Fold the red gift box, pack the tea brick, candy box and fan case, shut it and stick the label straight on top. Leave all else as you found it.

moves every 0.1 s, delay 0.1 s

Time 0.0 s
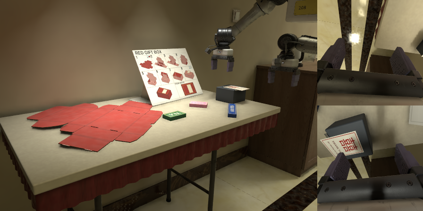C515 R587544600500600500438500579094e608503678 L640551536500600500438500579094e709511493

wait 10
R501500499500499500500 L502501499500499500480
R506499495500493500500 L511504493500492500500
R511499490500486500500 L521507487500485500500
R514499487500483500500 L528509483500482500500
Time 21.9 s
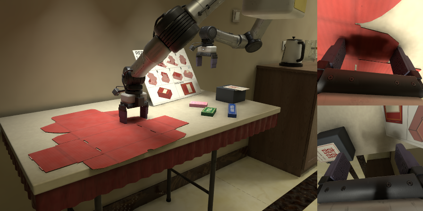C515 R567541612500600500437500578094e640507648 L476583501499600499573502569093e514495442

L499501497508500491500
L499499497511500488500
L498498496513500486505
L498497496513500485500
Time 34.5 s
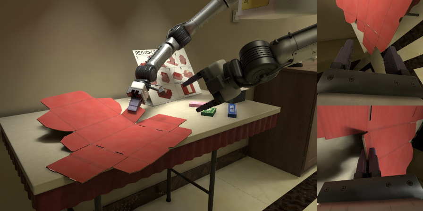C515 R475573498472574439485434426003e527501588 L524538418428554543547584474064e628475381

R500501500
hold
R500501500501499502500 L500501501
R502501501499497508500 L499505502
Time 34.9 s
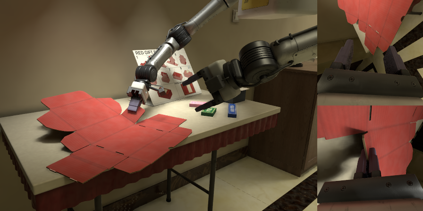C515 R475573498472574439487434426003e527501588 L524538418427553544545585473064e628477381

R503500501497494514500 L497510502
R505500501498494518500 L495512503
R505499500502494519500 L494512504
R505498499504495519500 L495512503
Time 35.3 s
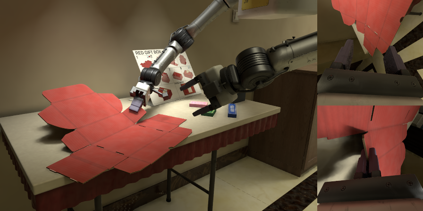C515 R477573498462565434504431428003e530505591 L522541419427553544545585473064e628481383

R505498499505495519500 L496512503
R505499499505495519500 L496512503
R505499499505494519500 L495512503
R504499499504493519500 L494511503
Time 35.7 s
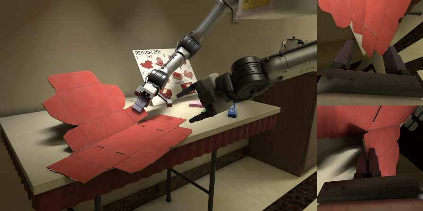C515 R479572497449556435530440426003e542515592 L520547421427553544545585473064e626488387

R504500499504491518500 L495512504
R503500499503490518500 L496512504e494509505
R503501500503490517500 L495512503
R503500500504490516500 L494511502
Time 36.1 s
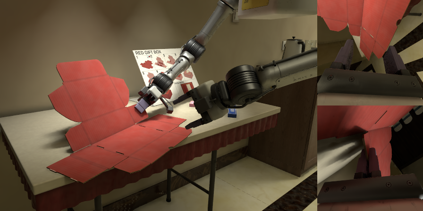C515 R481572497446546430551452429003e546518592 L518552422427553544545585473064e624491389

R503500499505490516500 L495512503
R503501499505489516500 L495512503
R503501499505489516500 L495512503
R503500499506489515500 L495512503
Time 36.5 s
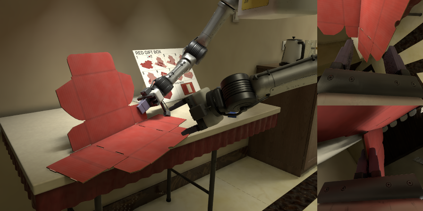C515 R482572497448537423573472437003e550520592 L515557423427553544545585473064e622498393

R503500499507490515500 L496512503
R503500498508491516500 L495512503
R504501498509492516500 L496511503
R504501497510493516500 L497507502
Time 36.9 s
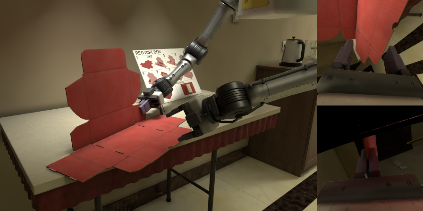C515 R483572496450534420583493445003e550521592 L513562425427553544545585473064e620501396

R504501498510493515500
R504501497510493515500
R504501497511494515500
R505502497511495516500
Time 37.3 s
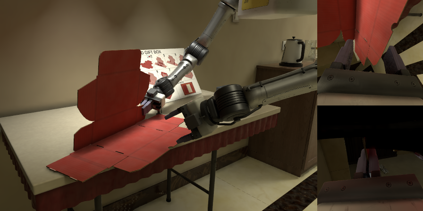C515 R485572495451535420587519455003e551521592 L513563425427553544545585473064e620503397

R505502497511495516500
R505502497511495515500
R504503497512496515500
R504503497512496515500
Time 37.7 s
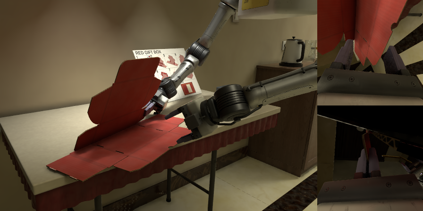C515 R487573494448536422582545466003e552522592 L513563425427553544545585473064e620503397

R505503497512496514500
R504503498512496513500e501501498
R503503498511496512500e502501498
R503502499506498508500
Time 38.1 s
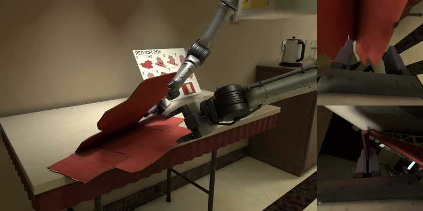C515 R489574493444538426572566479003e552522591 L513563425427553544545585473064e620503397

Re499499500
hold
hold
hold
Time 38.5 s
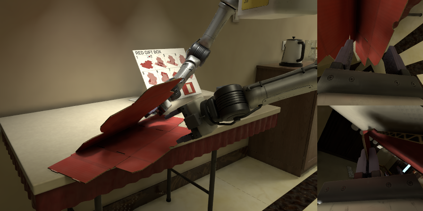C515 R489574492443538427569570482003e553522590 L513563425427553544545585473064e620503397

R498499502496501494500
R496498503491502488500
R496498503488503486500
R496498503488504486500
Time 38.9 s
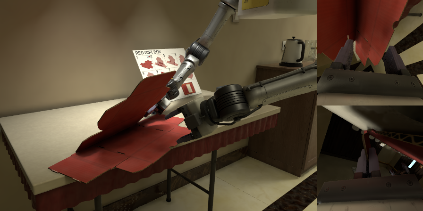C515 R488573493447537424578557473003e552522591 L513563425427553544545585473064e620503397

R496498503489505485500
R496498503489504485500
R495499503489504485500
R495499503490505485500
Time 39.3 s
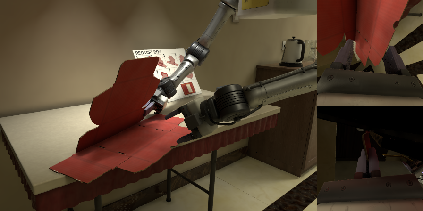C515 R486572494450535421585536462003e552522592 L513563425427553544545585473064e620503397

R495500503490506486500
R496500503490506486500
R496500503491506485500
R496500503491507485500
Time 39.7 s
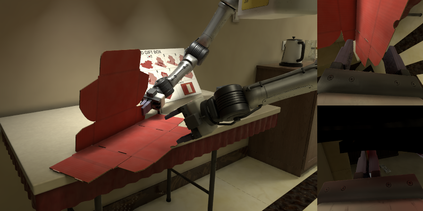C515 R484572496451535420586507450003e550521592 L513563425427553544545585473064e620503397

R497501503491507485500
R497501502492508485500
R497501502492508485500
R497501502493508484500
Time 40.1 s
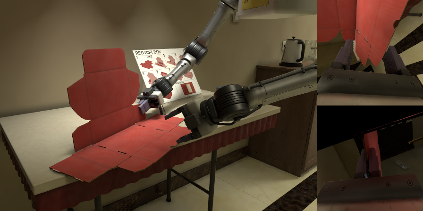C515 R482572497450535421579481441003e549520592 L513563425427553544545585473064e620503397

R497501502493508484500
R497501502494508484500
R497502501494508484500
R497502501495508484500
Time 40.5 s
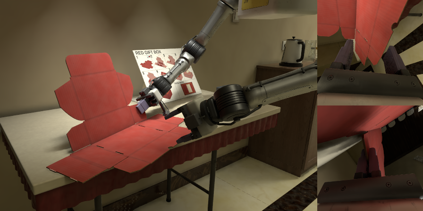C515 R481572497449539423566460436003e547519593 L513563425427553544545585473064e620503397

R496502502495507483500
R496502501496507483500
R496502501497507483500
R497501500498507482500
